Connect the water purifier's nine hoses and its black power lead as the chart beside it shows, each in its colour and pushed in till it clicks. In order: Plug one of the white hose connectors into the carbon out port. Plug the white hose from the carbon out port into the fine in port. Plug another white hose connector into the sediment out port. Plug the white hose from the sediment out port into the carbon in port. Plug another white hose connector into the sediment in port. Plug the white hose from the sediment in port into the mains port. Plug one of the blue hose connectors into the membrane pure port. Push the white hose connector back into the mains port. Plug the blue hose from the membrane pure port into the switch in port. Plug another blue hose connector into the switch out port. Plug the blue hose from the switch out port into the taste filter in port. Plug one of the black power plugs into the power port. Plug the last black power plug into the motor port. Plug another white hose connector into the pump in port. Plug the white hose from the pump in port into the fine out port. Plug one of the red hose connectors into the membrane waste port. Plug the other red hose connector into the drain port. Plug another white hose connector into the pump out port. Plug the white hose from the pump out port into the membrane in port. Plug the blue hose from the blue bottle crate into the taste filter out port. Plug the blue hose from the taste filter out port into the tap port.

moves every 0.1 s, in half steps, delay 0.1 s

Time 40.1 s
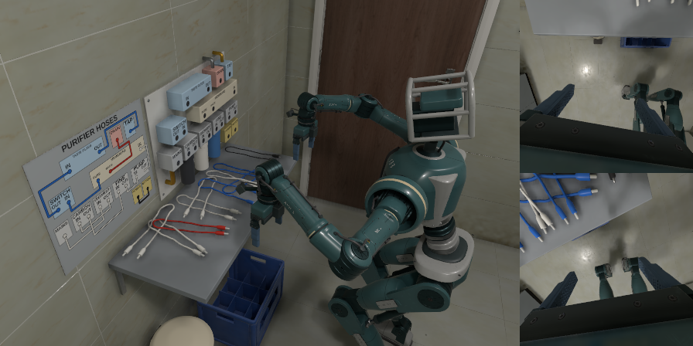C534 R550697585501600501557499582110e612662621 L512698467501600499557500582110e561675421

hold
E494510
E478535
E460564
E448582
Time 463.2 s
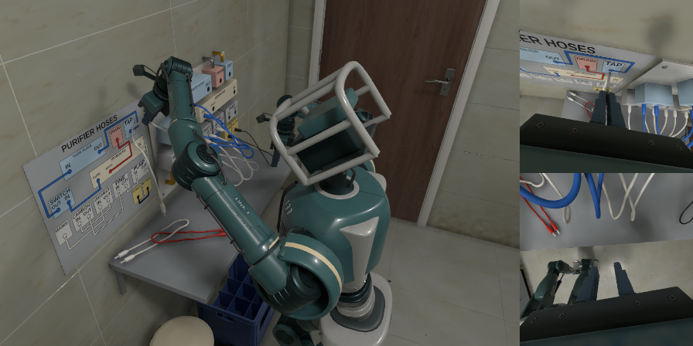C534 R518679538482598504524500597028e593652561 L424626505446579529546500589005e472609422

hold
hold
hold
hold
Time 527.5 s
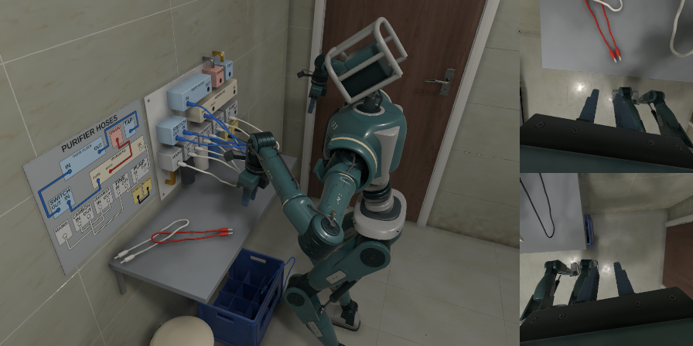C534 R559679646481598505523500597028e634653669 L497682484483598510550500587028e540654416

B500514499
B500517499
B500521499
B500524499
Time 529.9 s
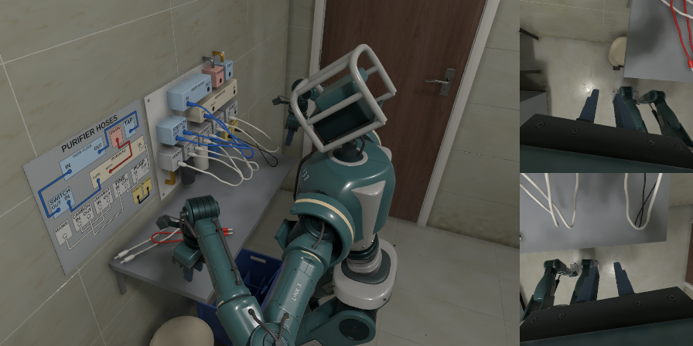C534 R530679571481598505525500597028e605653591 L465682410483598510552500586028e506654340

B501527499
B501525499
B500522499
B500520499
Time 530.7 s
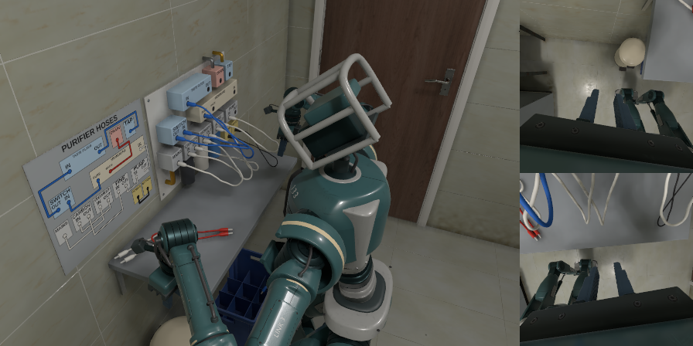C534 R523679554481598505525500597028e599653576 L457682394483598510552500585028e499654325

hold
hold
hold
hold
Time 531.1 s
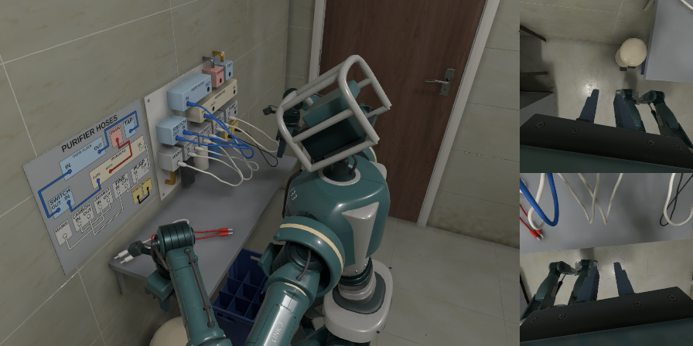C534 R523679553481598505526500597028e598653575 L457682393483598510552500585028e498654324

hold
L502498510500506500500
L504494524500514500500
L505492537500524500500
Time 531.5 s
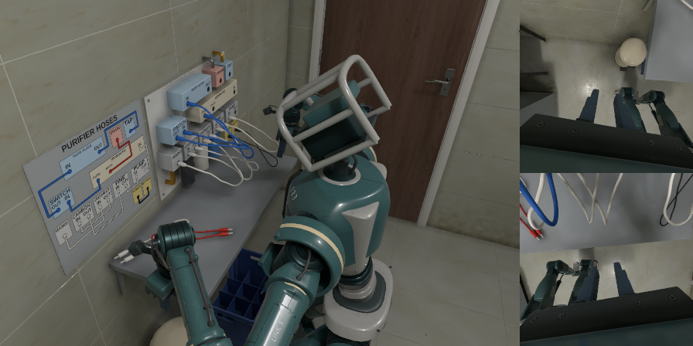C534 R523679553481598505526500597028e598653575 L457681393484598511553500585028e498653325

L506490545500530500500
L508490553499534498500
L508488560499536498500
L510488563500538500500
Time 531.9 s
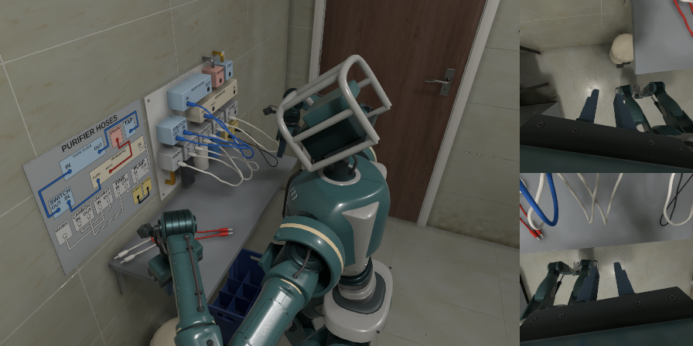C534 R523679553481598505526500597028e598653575 L459679404487598514572500569028e486649330

L509486561500538500500
L509486561500538500500
L509488561500538500500
L509490561500538500500e456472545
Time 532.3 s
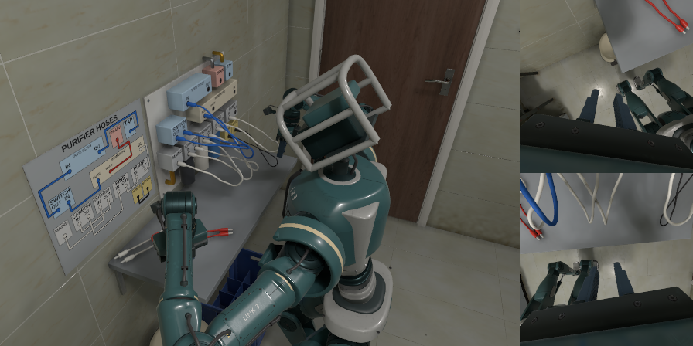C534 R523679553481598505526500597028e598653575 L460676418492598516589500546028e475644339

L509490561500538500500e459472546
L509492561503540501500e461482550
L511498561503540501500e462492547
L510500559503538501500e466488547
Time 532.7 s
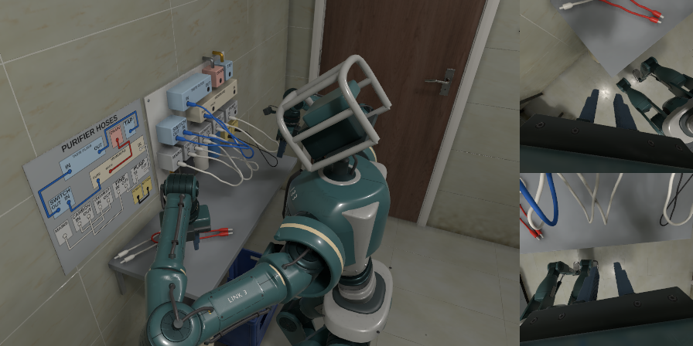C534 R523679553481598505526500597028e598653575 L462675431497598518598500518028e466640349

L508502560504538500500
L509506561506538499500
L509510561506538499500
L509512561506536499500
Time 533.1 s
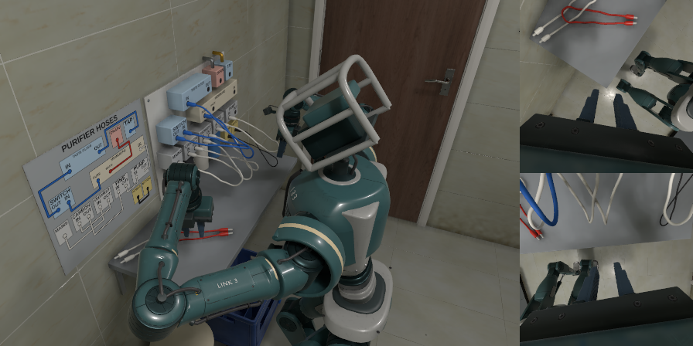C534 R523679553481598505526500597028e598653575 L464675442502598521600500493028e461639357

L510516559508536499500
L510520559508538499500
L510522559510538498500
L510524559509536496500
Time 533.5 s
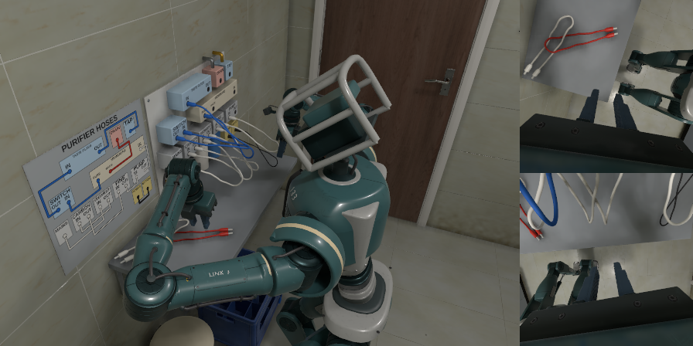C534 R523679553481598505526500597028e598653575 L466679457510596525593500462028e454642371

L512528558511536495500e484516548
L512532558510536493500
L511534556510536493500
L511536556509536492500
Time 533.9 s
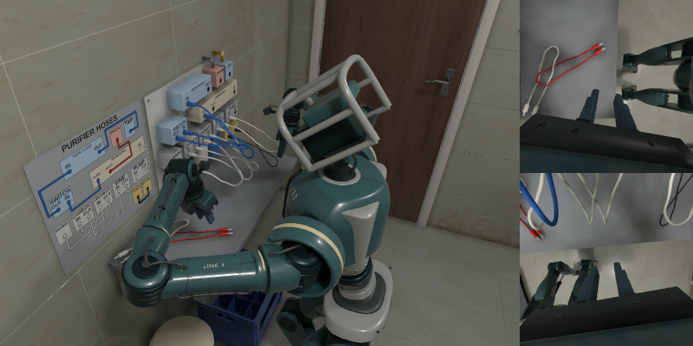C534 R523679553481598505526500597028e598653575 L469685469522594527579499439028e450647381

L511538556511536491500
L512538554511534491500
L512538554509534490500
L512538554508536488500
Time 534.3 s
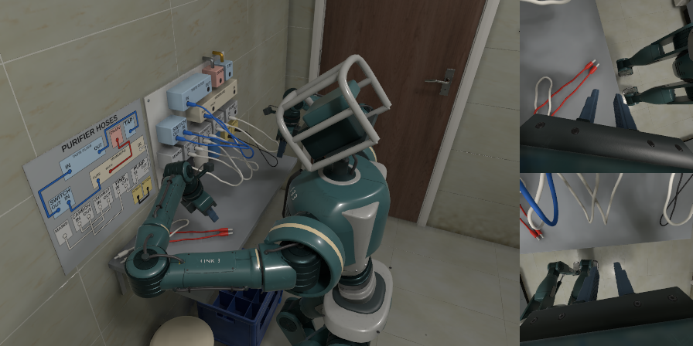C534 R523679553481598505526500597028e598653575 L471693480534590527563500422028e449653390

L512538554508536488500
L511538552506534489500
L513538551506534489500e511526571
L512540547506534489500
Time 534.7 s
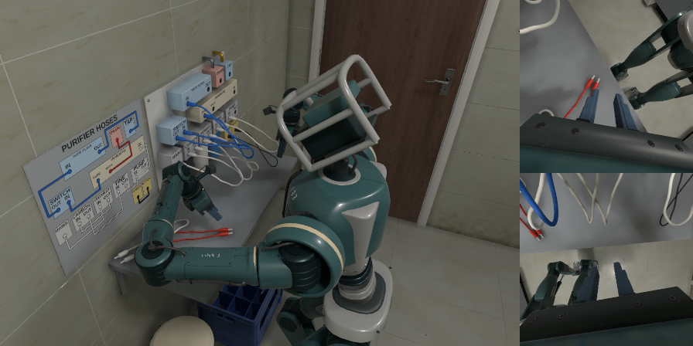C534 R523679553481598505526500597028e598653575 L474701491549585520540499408028e449661405

L509542540504530489500
L506542524501520493500
L504538509501512497500
L501528502
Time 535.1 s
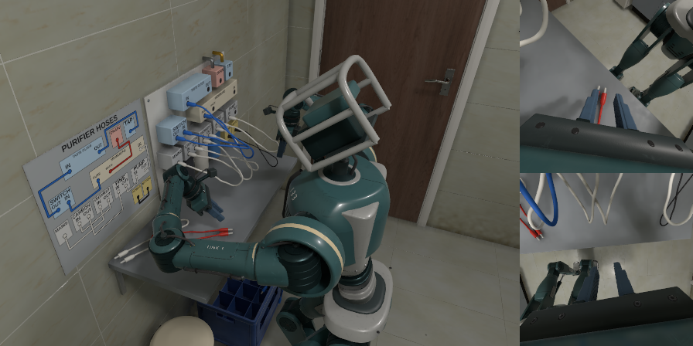C534 R523679553481598505526500597028e598653575 L476709499559580511519500402028e453667419

L500516500500502500500
L498506501
hold
hold
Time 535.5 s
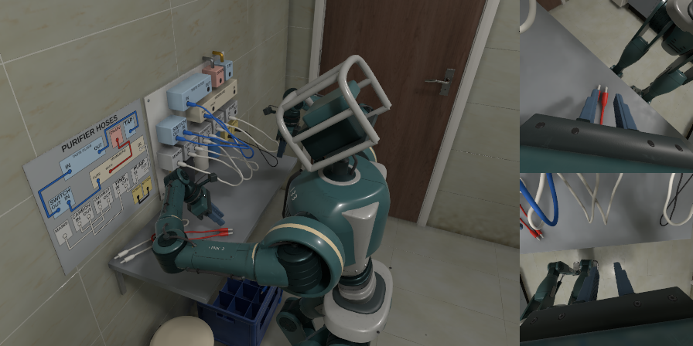C534 R523679553481598505526500597028e598653575 L476713500560580510516500401028e454669420

hold
L502512499501498497500
L504528498
L503540497502498495500
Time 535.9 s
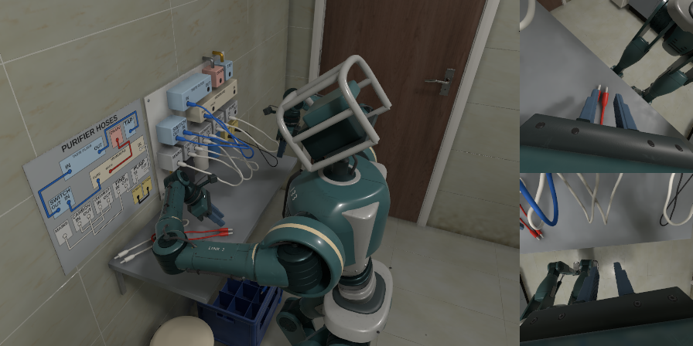C534 R523679553481598505526500597028e598653575 L476715500560579510517500401028e454670420

L503540497502498495500
L504536498500498496500e504516498
L502528499
L500518500
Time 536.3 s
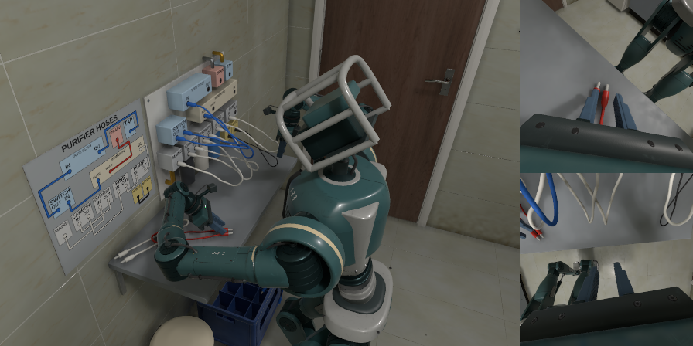C534 R523679553481598505526500597028e598653575 L477724499563577512518500402028e455675419

L500510500
hold
hold
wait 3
L491500495
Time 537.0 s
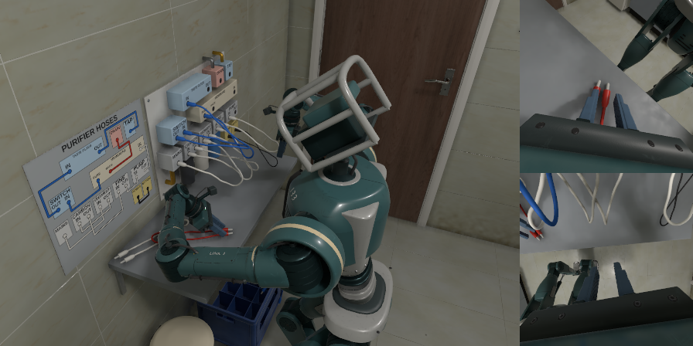C534 R523679553481598505526500597028e598653575 L477725499563577512518500402028e455676419

L481502491
L471502489
L468504488502500499500
L476510489
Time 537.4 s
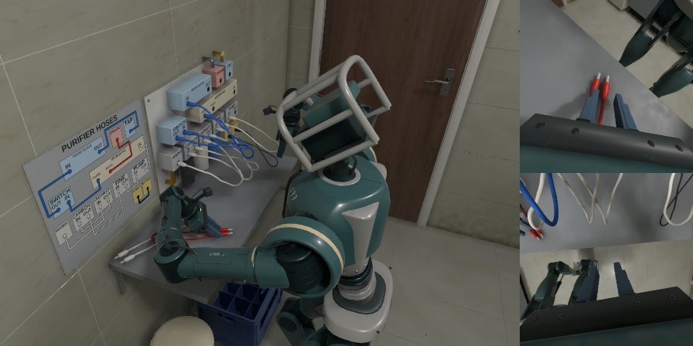C534 R523679553481598505526500597028e598653575 L471725497563577512518501402028e455676418

L486518493
L495518498
L500516500
L500510500
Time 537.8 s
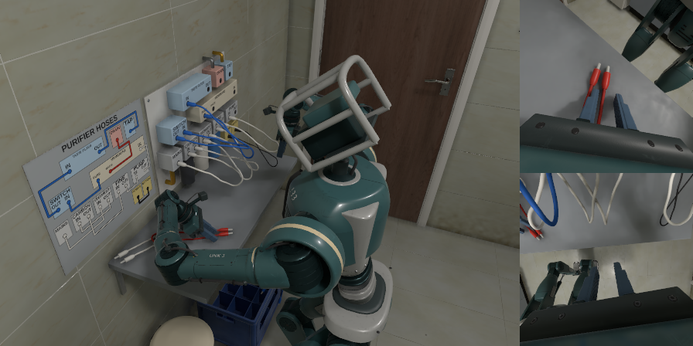C534 R523679553481598505526500597028e598653575 L469728496563577512518501402028e455677418

L500508500498500501472
hold
hold
hold
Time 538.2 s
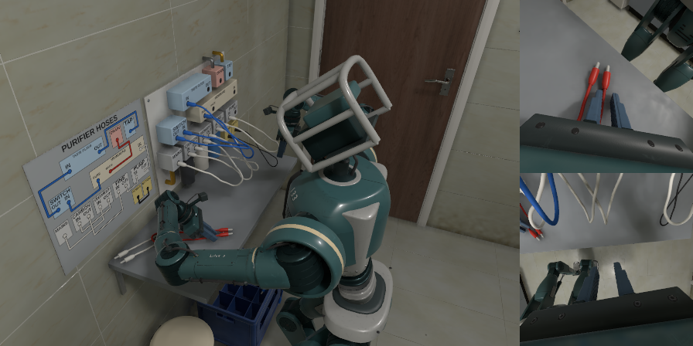C534 R523679553481598505526500597028e598653575 L469728495563577511518500402008e455677418

hold
L502506504
hold
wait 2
L504506494
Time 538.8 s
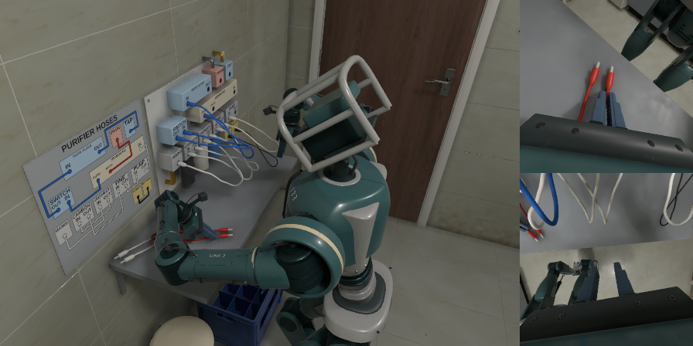C534 R523679553481598505526500597028e598653575 L469728495563577511518500402005e455677418

L504506485
L507506475
L508504473497500499515
hold
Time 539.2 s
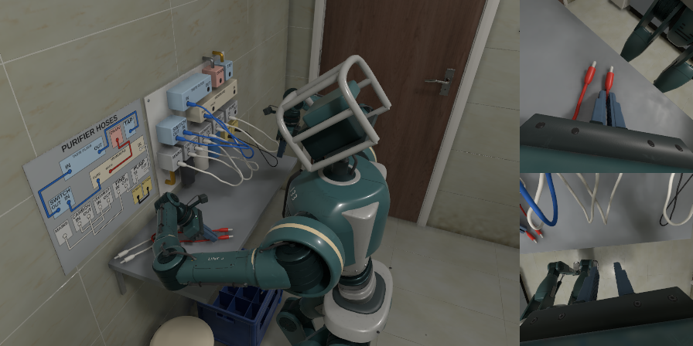C534 R523679553481598505526500597028e598653575 L470728492563577513519501402005e454678413

L503504492
L502504495
hold
hold
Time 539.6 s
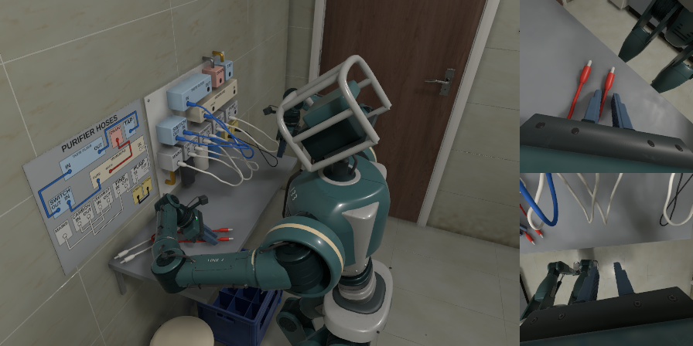C534 R523679553481598505526500597028e598653575 L470728491563577512519500402019e454678412

hold
L504494498e497490499
L509484500500500500509
L519480509
L528486514
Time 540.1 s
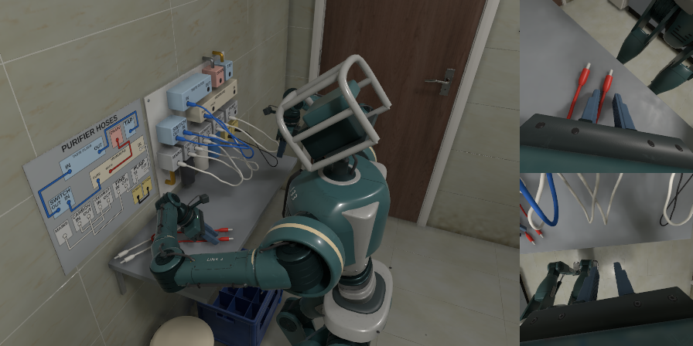C534 R523679553481598505526500597028e598653575 L472726492563577512519500402029e454676412

L528492514
L524496509
L516498506
L508498503
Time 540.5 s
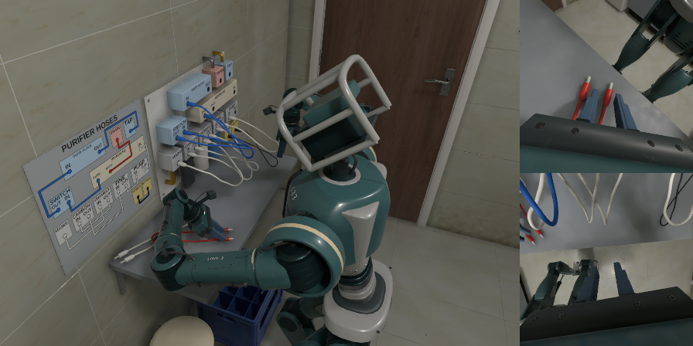C534 R523679553481598505526500597028e598653575 L477725494563577512519500402029e454676413

L503500501
hold
hold
L502502499501504502500
L504502498499508503500
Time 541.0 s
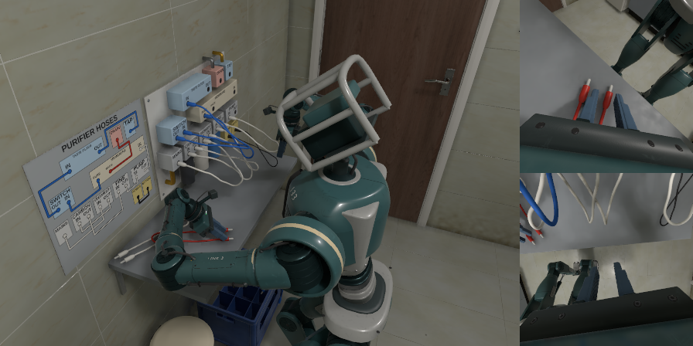C534 R523679553481598505526500597028e599653575 L478725494563577512519500402029e454676413

L506502499499510503500
L506502499499512503500
L506504498499512503500
L504504498499510503500
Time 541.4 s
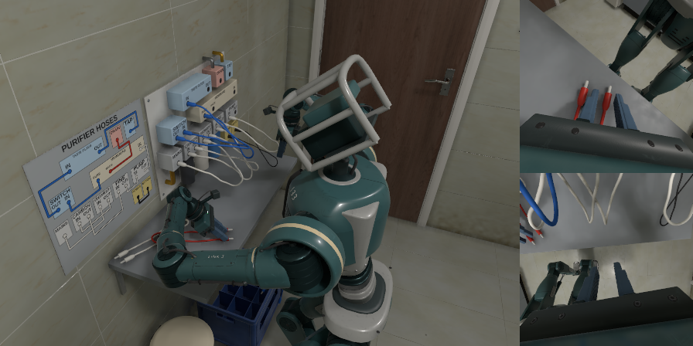C534 R523679553481598505526500597028e599653575 L479725494562578507510500401029e455676416

L504508498501508502500
L502514499
L502518499500502500500
L500516500
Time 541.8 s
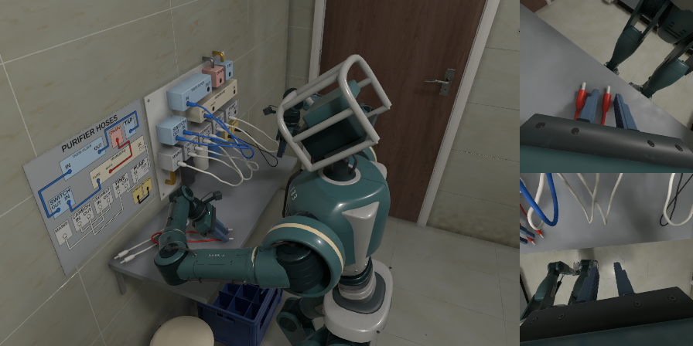C534 R523679553481598505526500597028e599653575 L480728494562579504506500400029e455677417

L500510500
hold
hold
L500506500499500503472
hold
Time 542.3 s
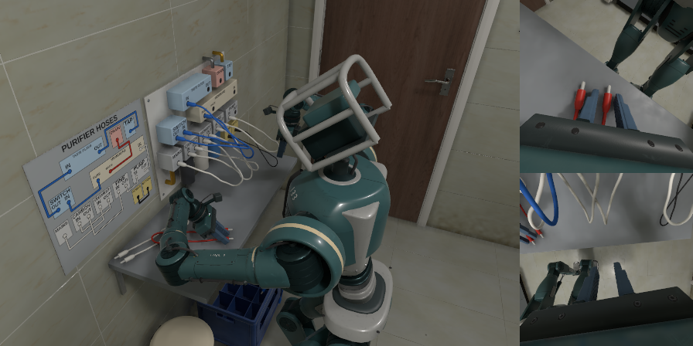C534 R523679553481598505526500597028e599653575 L480728494562578503505500400029e455677418

hold
hold
hold
hold
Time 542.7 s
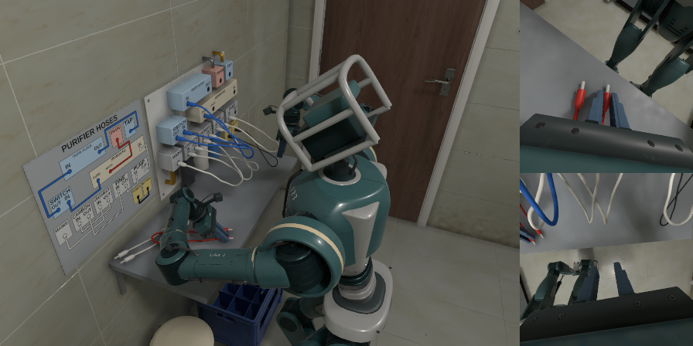C534 R523679553481598505526500597028e599653575 L480728494561579503505500400013e455677418

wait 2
L500500500
L500488500
L500474500e494482496
L500462500e492476497
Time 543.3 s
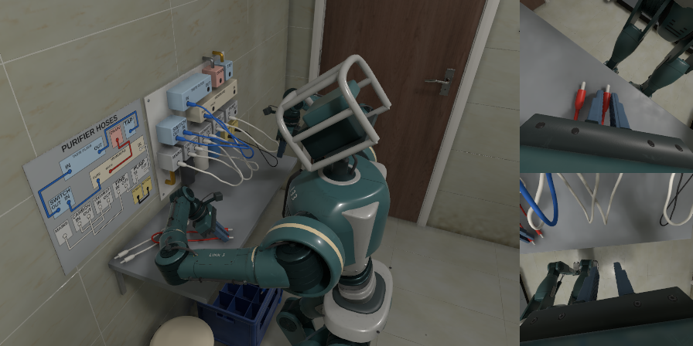C534 R523679553481598505526500597028e599653575 L480726494561579503505500400013e455675417

L500468500
hold
L500496500
hold
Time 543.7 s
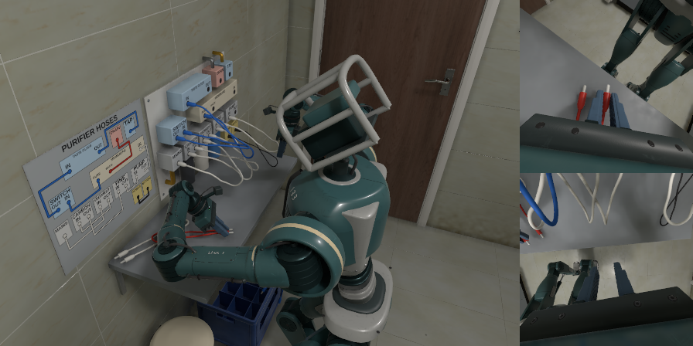C534 R523679553481598505526500597028e598653575 L480722493561579503505500400013e454673417

hold
L493486505501496497500
L487472510501490497500
L480458513501486497500
L477450517501484497500
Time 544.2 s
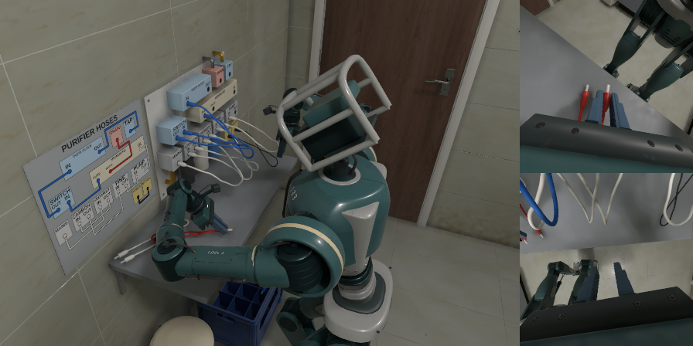C534 R523679553481598505526500597028e598653575 L478718495562578506510500401013e453671417

L474440520501482497500
L472434521501480497500e493466499
L474430520500478496500e493462494
L475430517500478496500
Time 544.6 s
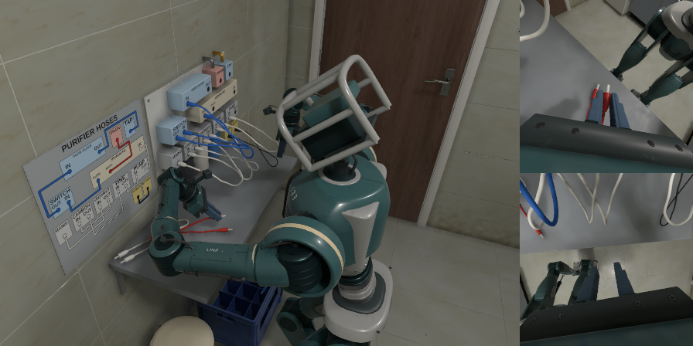C534 R523679553481598505526500597028e598653575 L472705499562577515524500403013e452665417

L479430516503478497500
L481430517503478497500
L485430515501478497500
L487430514500478496500
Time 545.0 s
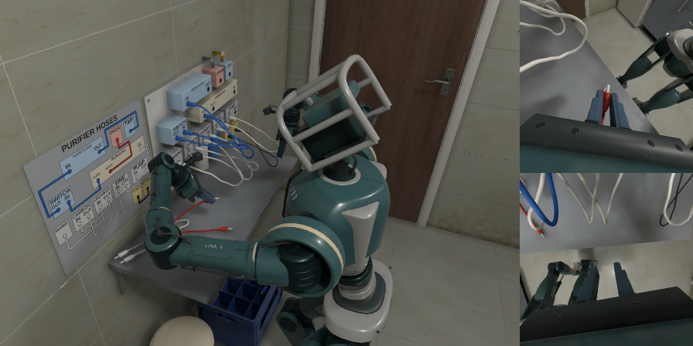C534 R523679553481598505526500597028e598653575 L467690503560575527540501408013e451659416

L488430512503478497500e495464489
L490432511503478497500
L491432510503480497500
L490432511503480497500
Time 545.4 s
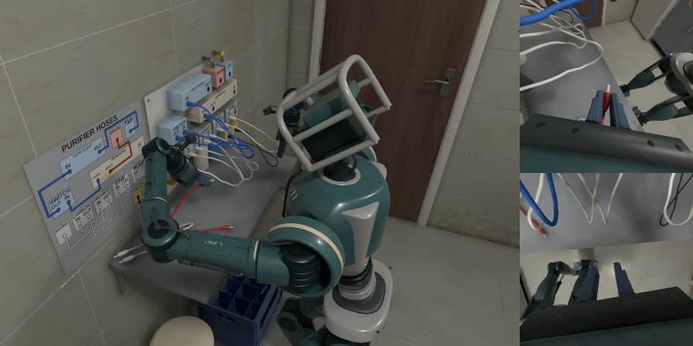C534 R523679553481598505526500597028e598653575 L465675505557573537554500416013e451652414

L490432511503478497500
L490434511501478497500e502462490
L491438508501480497500
L491444508503484497500
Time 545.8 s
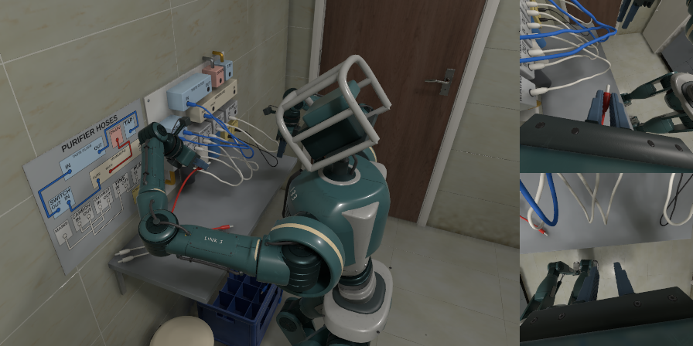C534 R523679553481598505526500597028e598653575 L463660507552572547567500425013e451644412

L494456507504488498500
L496468506502490499500
L497482503500494500500
L498490501500496500500
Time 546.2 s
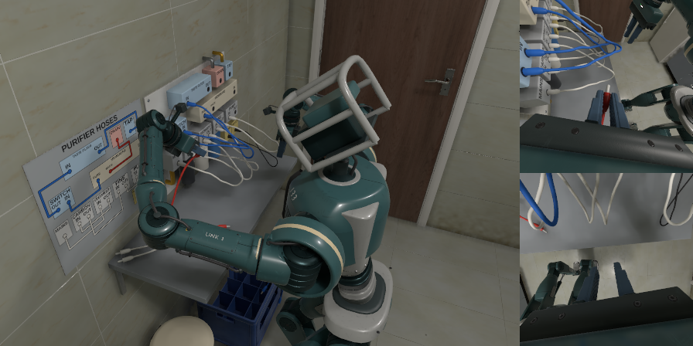C534 R523679553481598505526500597028e598653575 L461652509548570552573500432013e451641412

hold
hold
hold
hold
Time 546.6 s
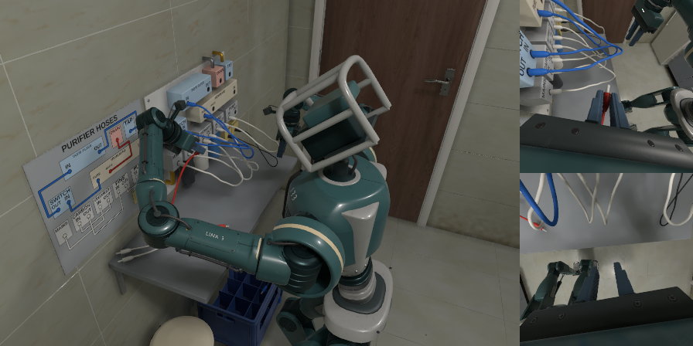C534 R523679553481598505526500597028e598653575 L461651509548570553574501433013e451641412

hold
hold
hold
hold
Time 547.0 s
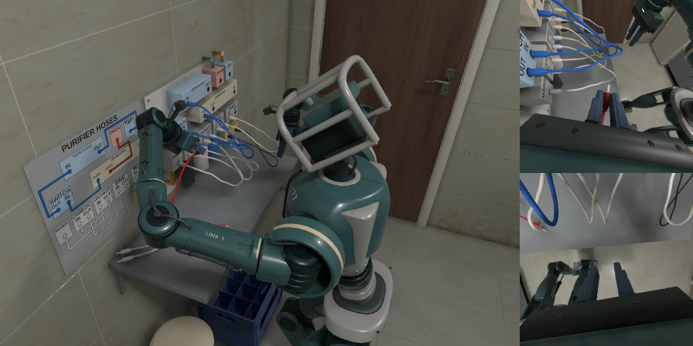C534 R523679553481598505526500597028e598653575 L461651509548570553574501433013e451641412

L498484501500496500500
L497468503500490500500
L495456504500484500500
L495452504502482499500
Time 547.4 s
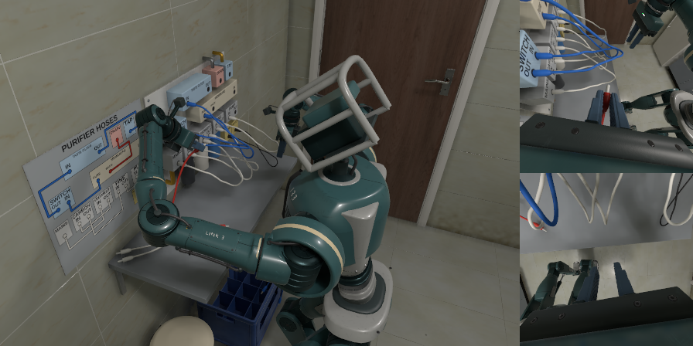C534 R523679553481598505526500597028e598653575 L461647509545570555577500436013e452638412

L494448502502482499500e507464491
L494448502501482497500
L493446503501480497500
L493446503502480499500
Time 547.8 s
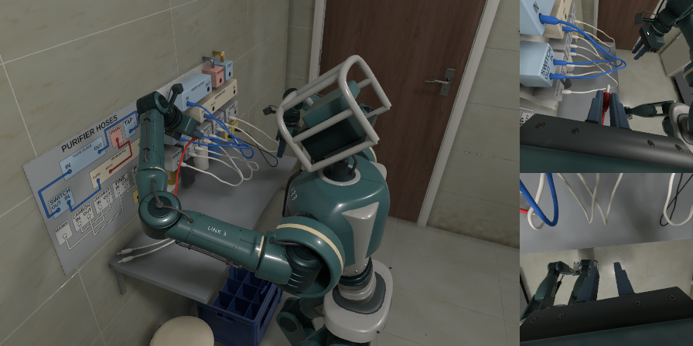C534 R523679553481598505526500597028e598653575 L460637510539569561584500446013e453632411

L494446502502482499500
L496448502502482499500
L494450502500482500500
L494450502500482500500e515462500
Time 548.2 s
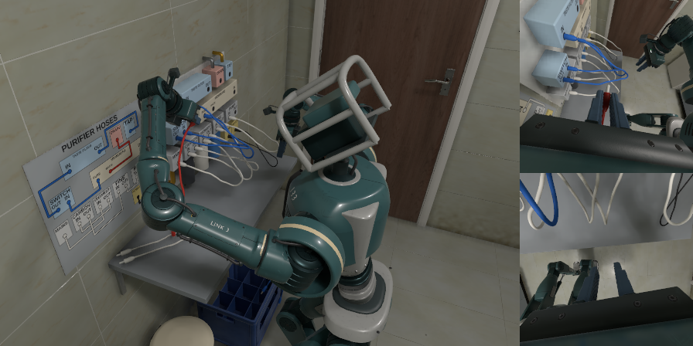C534 R523679553481598505526500597028e598653575 L458624510529568567592500460013e456624410

L496452502502482499500e515462495
L496452500502482499500
L493452499502482499500
L496454500500482500500
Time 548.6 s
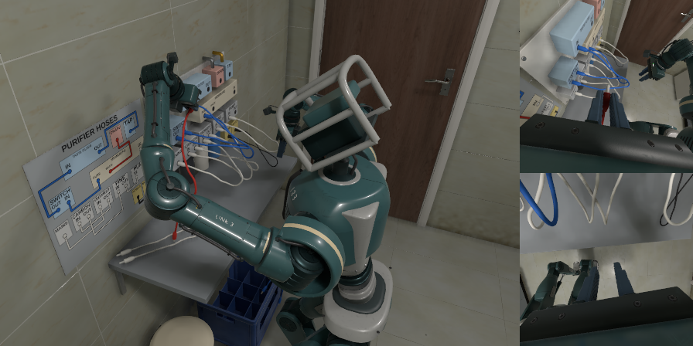C534 R523679553481598505526500597028e598653575 L457614511520568571596500473013e459617410

L496454500501482502500
L495454498501482502500
L495456498502484499500
L496460500502484499500
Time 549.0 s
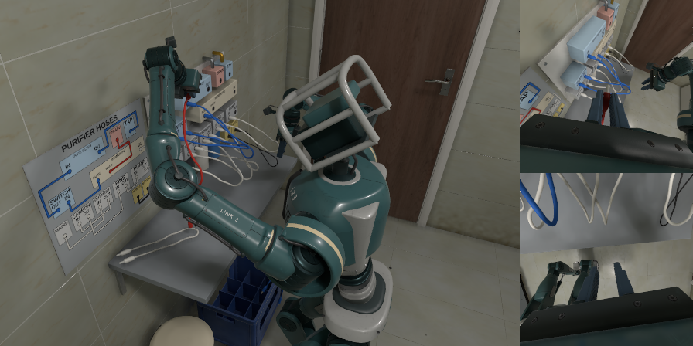C534 R523679553481598505526500597028e598653575 L456605511511568573599500485013e462612411

L496468500500488500500
L497476499500490500500
L498486501
L498492501
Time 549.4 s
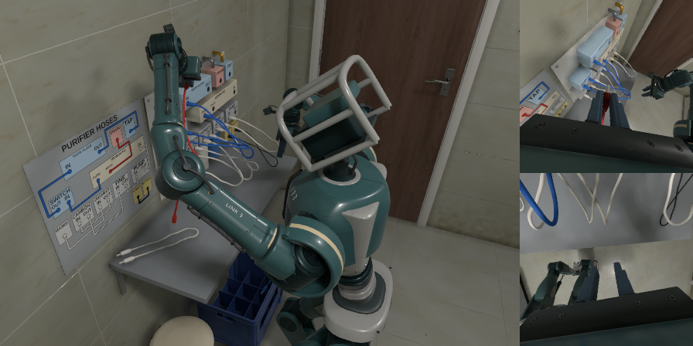C534 R523679553481598505526500597028e598653575 L455598510504567574600500495013e466607412

hold
hold
hold
hold
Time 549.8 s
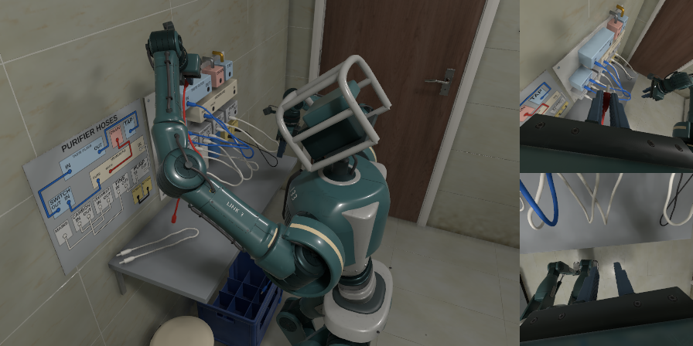C534 R523679553481598505526500597028e598653575 L455597511504567574600500495013e466607412

hold
hold
hold
hold
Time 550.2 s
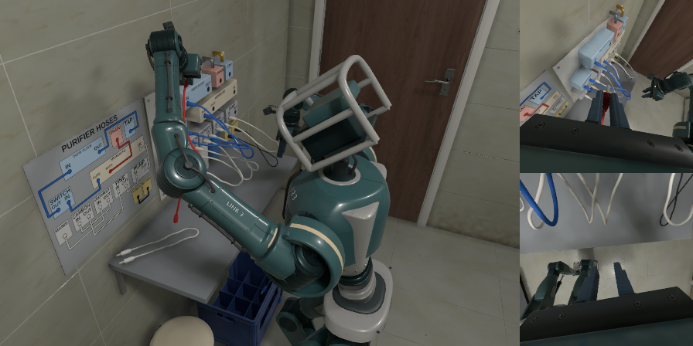C534 R523679553481598505526500597028e598653575 L455597511504567574600500495013e466607412

hold
hold
hold
hold
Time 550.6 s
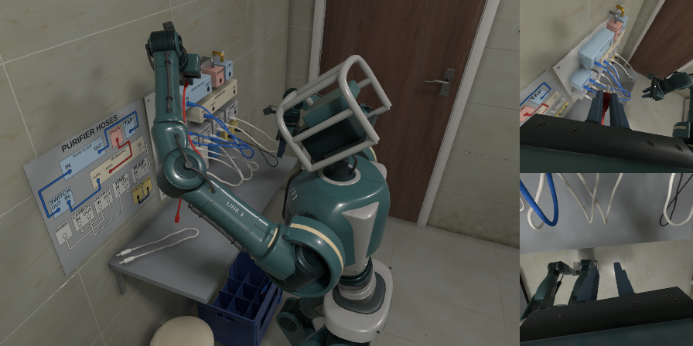C534 R523679553481598505526500597028e598653575 L455597511504567574600500495013e466607412

hold
hold
hold
hold
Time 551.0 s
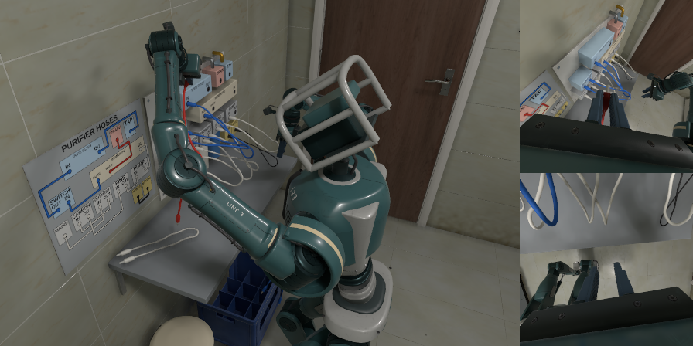C534 R523679553481598505526500597028e598653575 L455597511504567574600500495013e466607412

hold
hold
hold
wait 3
B496504500
